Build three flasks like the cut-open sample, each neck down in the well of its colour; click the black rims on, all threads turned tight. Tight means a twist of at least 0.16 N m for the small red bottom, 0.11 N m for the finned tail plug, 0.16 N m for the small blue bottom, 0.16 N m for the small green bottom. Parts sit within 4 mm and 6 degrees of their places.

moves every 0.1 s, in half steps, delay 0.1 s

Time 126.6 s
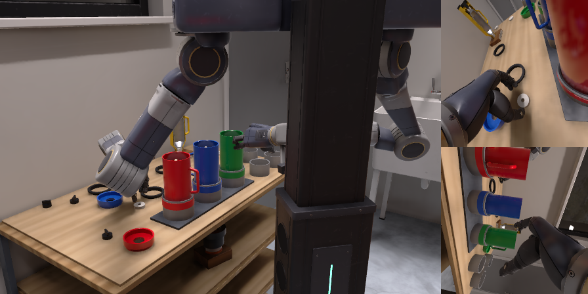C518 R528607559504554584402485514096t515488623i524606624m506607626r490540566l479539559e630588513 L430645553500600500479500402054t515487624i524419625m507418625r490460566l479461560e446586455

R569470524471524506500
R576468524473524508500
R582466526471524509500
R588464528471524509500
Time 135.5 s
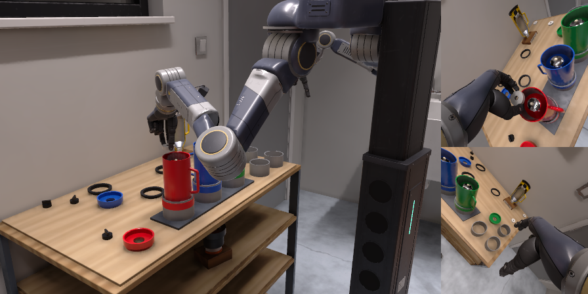C518 R571579642500600499405500531096t515488623i524606624m506607626r490540566l479539559e661560618 L459597539500600500540500408031t515477624i524432625m506431625r490457556l478458551e503575450

B514470539
B510478530
B506486519
hold
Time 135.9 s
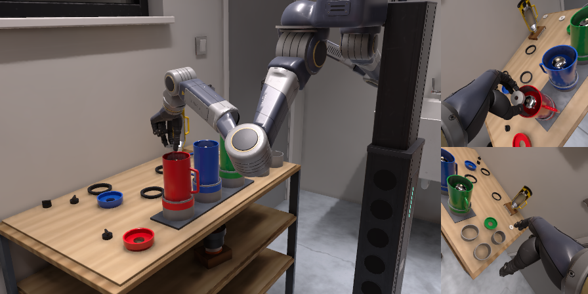C518 R557579655500600499401500516096t515488623i524606624m506607626r490540566l479539559e652560641 L463597536500600500553500415031t515477624i524432625m506431625r490457556l478458551e517575454

hold
hold
hold
hold
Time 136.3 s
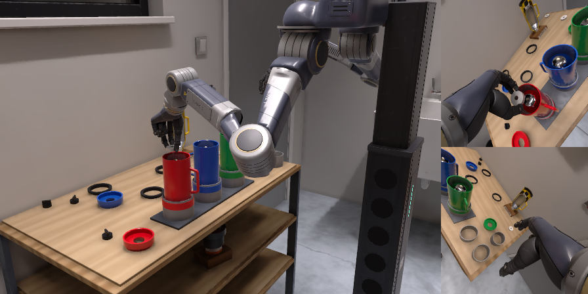C518 R556579655500600499401500515096t515488623i524606624m506607626r490540566l479539559e651560642 L463597535500600500554500416031t515477624i524432625m506431625r490457556l478458551e518575454

hold
hold
hold
hold
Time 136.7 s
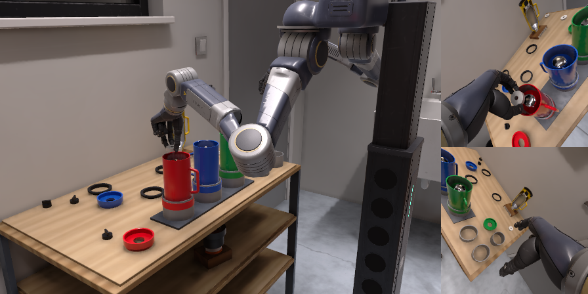C518 R556579656500600499401500515096t515488623i524606624m506607626r490540566l479539559e651560642 L463597536500600500554500416031t515477624i524432625m506431625r490457556l478458551e518575454

R479522512499504502500t500509502i500496501m500495500 L510508503
R454546526500508503500t500517502i500488501m500488500 L519516508
R442558533500510503500i500487501 L514512508
R437562536500512503500t500511500i500489500m500489500
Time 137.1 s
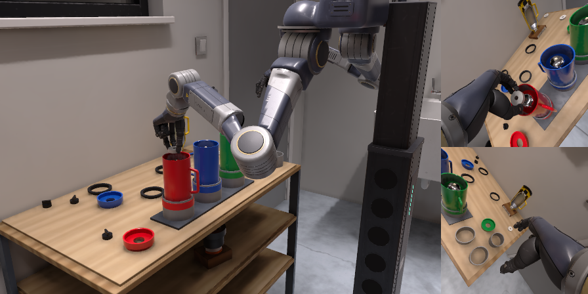C518 R553582658500600499401500517096t515492624i524603625m506604626r490540566l479539559e648562643 L464598536500600500554500416031t515477624i524432625m506431625r490457556l478458551e519576455

R435564537500512503500t500509500i500489500m500488500e452520512 L503498500
R434564534500514503500t500503500i500489500m500488500e450516511
R434562534500514503500t500504500i500496500m500495500
R434562534500516503500i500497500m500496500
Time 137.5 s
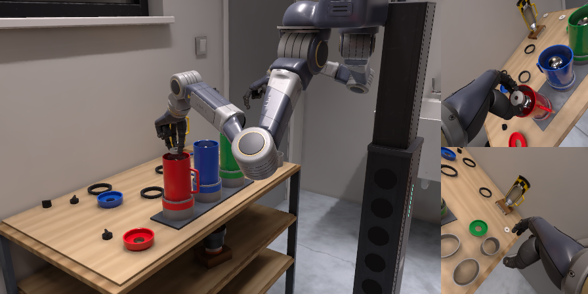C518 R537598667498600498404499527061t515509625i524584626m506586626r490540566l479539559e637567646 L465599537500600500554500416031t515477624i524432625m506431625r490457556l478458551e519577455

R432564533500518503500
R431562535502518501500t500502500
R432562533502520501500t500503500i500498500m500498500e432508506
R434564531502520501500t501514498i499493499m500492498r500500498l500501498e429504503
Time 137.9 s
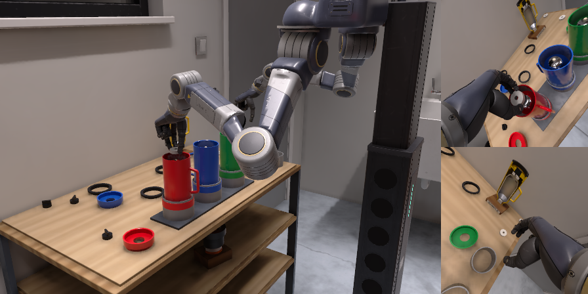C518 R521613675498600498408498539056t515511625i524582626m506582626r490540566l479539559e623571648 L465599537500600500554500416031t515477624i524432625m506431625r490457556l478458551e520576455

R435566532502522501500t500503499i500498499m500497499r499500500l500501500e422504499
R436568531503524500500t500497500i500502500m500502500r500500501l500500501
R439570528503524500500 Lt500487497m501507498
R444572524501524498500
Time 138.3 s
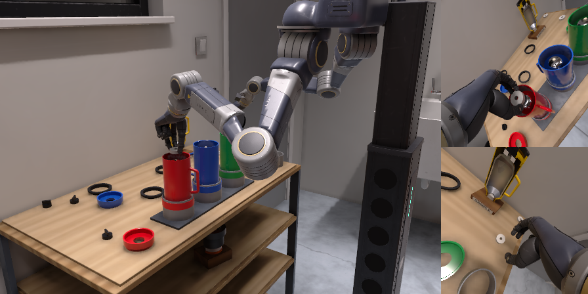C518 R507628682498600499415499553048t515516624i523579625m506579625r490540566l479540559e606571648 L465599537500600500554500416031t515477624i524432625m506431625r490457556l478458551e520577455

R460568518501524498500
R476558510503522500500
R489534505
R499508502502504501500
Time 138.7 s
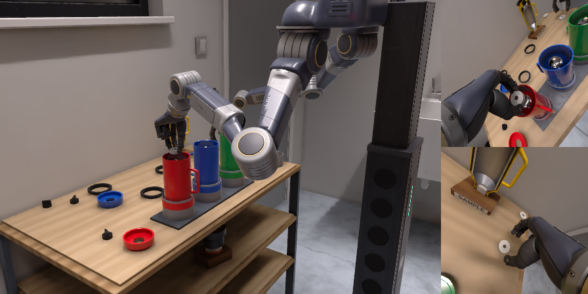C518 R498644686500600500426501567054t515512625i524581625m506581625r490540566l479539560e589572643 L465599537500600500554500416031t515478624i524432625m507430625r490457556l478458551e520577455

hold
R503498500
L503502500
L500514500
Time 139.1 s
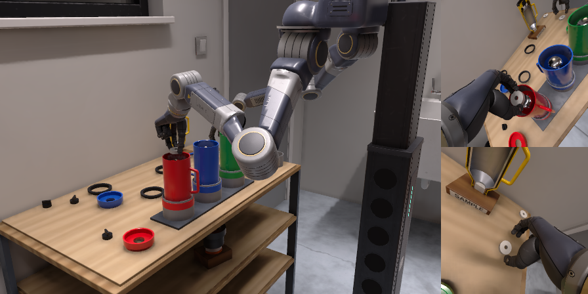C518 R497645686500600500427500568054t515512625i524581625m506581625r490540566l479539560e588572642 L465599537500600500554500416031t515478624i524432625m507430625r490457556l478458551e520577455

L500526500
L503528500
L501522498
L503516500
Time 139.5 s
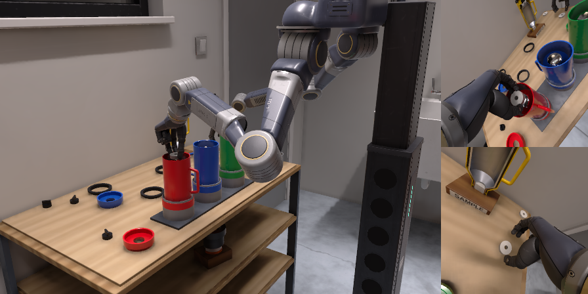C518 R497645686500600500427500568054t515512625i524581625m506581625r490540566l479539560e588572642 L465603537500600500554500416031t515478624i524432625m507430625r490457556l478458551e522579456

L503512500
Lt502486497i498506499
hold
hold
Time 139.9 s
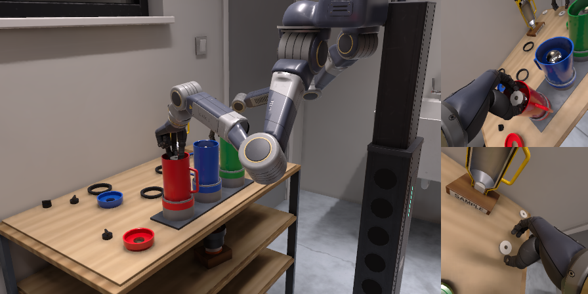C518 R497645686500600500427500568054t515512625i524581625m506581625r490540566l479539560e588572642 L465606537500600500554500416031t515478624i524432625m507431625r490457556l478458551e524580456

R502518501
R500538503
R500540500
R501530498
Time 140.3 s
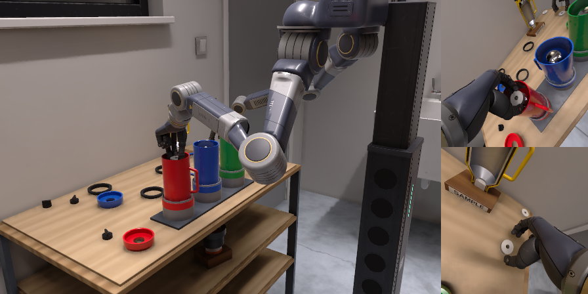C518 R497649687500600500427500568054t515512625i524581625m506581625r490540566l479539560e585572641 L465606537500600500554500416031t515478624i523432625m507431625r490457556l478458551e524580456

R503516500
hold
hold
Rt500505500i500496500m500496500 Lt501489498i500505499m500505499
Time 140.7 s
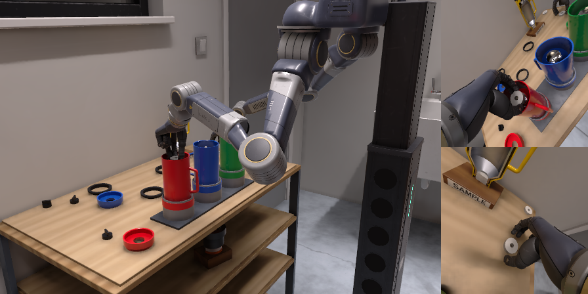C518 R497653687500600500427500568054t515512625i524581625m506581625r490540566l479539560e583573639 L465606537500600500554500416031t515478624i523432625m507431625r490457556l478458551e524580456

Ri500495500m500495500 Lt500496500i500502500m500502500
Rt500505500i500495500m500495500 Lt500501500i500499500m500499500
Rt500505500i500495500m500495500 Lt500502500i499498500m500498500
Ri500495500m500495500 Lt500503500i499496500m500496500
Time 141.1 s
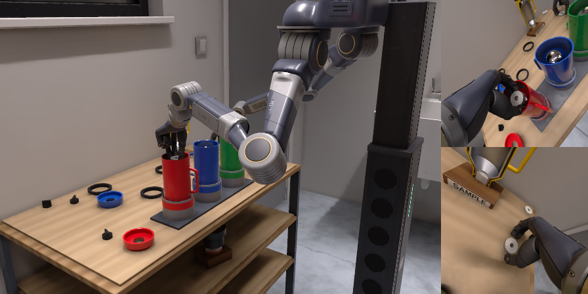C518 R497653687500600500427500568047t515515625i524577625m506577625r490540566l479539560e583573639 L465606537500600500554500416033t515479625i523431625m507431625r490457556l478458551e524580456

Rt500505500i500495500m500495500 Lt500504500i500496500m500495500
Rt500505500i500495500m500495500 Lm500494500
Rt500505500i500495500m500495500 Lt500505500m500493501
Rt500506499i500495500m500495500 Lt500506500m500493501
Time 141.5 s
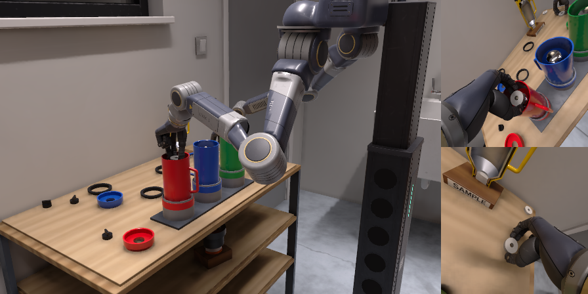C518 R497653687500600500427500568036t515519625i524570626m506570625r490540566l479539560e583573639 L465606537500600500554501416036t515479624i523427625m507429624r490457556l478458551e523580456

R501500498t500502499i500499500m500495500 Lt500507500m500493501
Rt500503500i500498500m501500500 Lt501508500m500492501
Rt500509499i500496499m500498499r500500499l500500499 Lt501509500m500491501
Rt501515497i499494498m500496498r500500497l500500497
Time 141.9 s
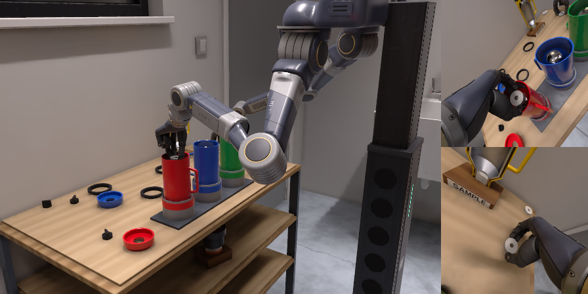C518 R497653687500600500427500568034t515519625i524568626m506567626r490540566l479539560e583573639 L465606537499600501554501416037t515479624i523426625m507429624r490457556l478458551e524580456

Rt501517497i499492498m500494498l501500497 Lt501510501m500490502
Rm500494498r500500497 L501500498
Rt501516497i499491498m500493498r500500497l501501497 L501474498t501511501m500490502
Rr500500497 L500454497498498499500m500491502
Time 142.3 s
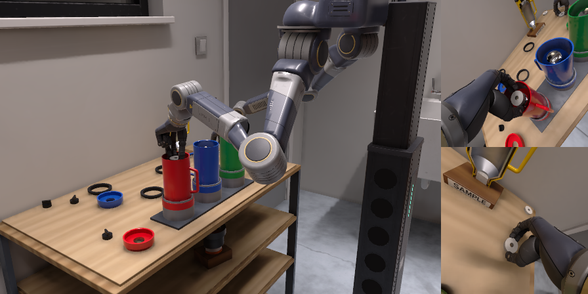C518 R497653687500600500427500568032t515521625i524568625m507567625r490540563l479539557e583573639 L465606537499600501554501416040t515482624i523426625m507426625r490457556l478458551e523580456

Rr500500497l500500498 L485468490496492502500t500502500i500499500m500498500r500501501l500501501
Rr500500497l500500498 L470500476492484504500t500494500m500504499r500501502e489488495
L458532463494480505500t499493500i500498500m500506499r500502506l501502505e508502496
Rt502516497r500501497l500501498 L453554452497480505500t499494500i501499500r500501504l501501504e526514499
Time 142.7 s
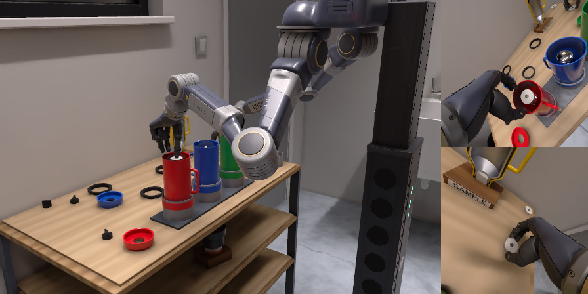C518 R497653687500600500427500568031t515521625i524567625m507567625r491540559l479540554e583573639 L460601533498600497561499421048t516486624i523426625m507421626r490458557l478459552e520577455

L457564447498482503500
L450570435497482505500t501495500i499495501m499503500r500501505l501501504
Rr499501499l500501499 L441590417493482500500t501499500i498490502m499500500r500500502l500500502
L434600414495482497500i496491502r500500502l500500502
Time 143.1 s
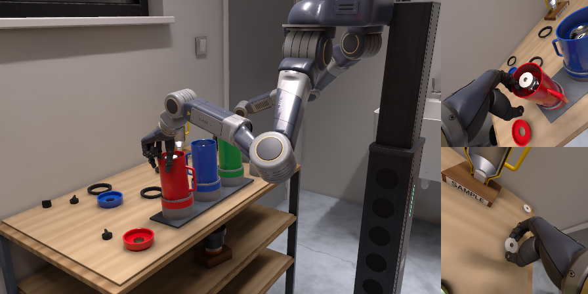C518 R499653688499600500427500568031t515521625i524567625m507567625r491541557l479541552e583573639 L455612525495600498568502426039t515481624i530429624m506425625r490460563l479461557e527580455

L429592393494478498500i491495501m500499500r500500502l500500502
R490494490500500497500r500502499 L433602376492474494500i482503502r500500502e517504497
R489500492501500498500 L490508500499500494500i477502503r500500502e492498501 B500500500
Li472510504
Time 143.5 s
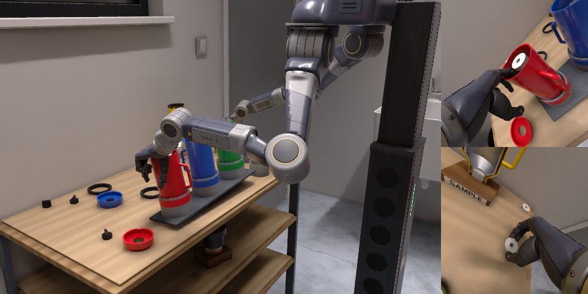C518 R500652688499600499427500568031t515521625i524567625m507567625r490543556l478542551e583572639 L452618518491600503567508426048t515482624i546413623m506424625r490459565l478461559e533582455

Li478510501
L480506486i485505499
Li484505499
hold
